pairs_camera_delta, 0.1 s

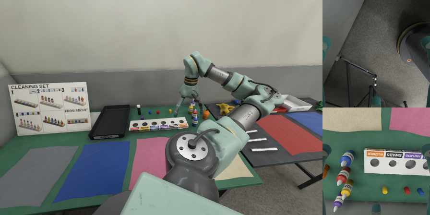R 137 8 591, 0 81 58, -93 -21 29, 142, tips 0 -82 147, 71 41 147, -71 41 147. L -587 353 -14, 0 81 58, 36 -54 76, 142, tips 0 82 147, 71 -41 147, -71 -41 147. Base. Head -69 35. Camera 518, 0 -81 -58

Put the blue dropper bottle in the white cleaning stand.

R: position x=+51 y=+3 z=+2 rotation rx=-0.1 ry=+1.4 rz=+1.0 | L: position x=+0 y=+0 z=+0 | base forward=+0 left=+0 turn_left=+0.0 | head pan=+0.1 tilt=+0.0
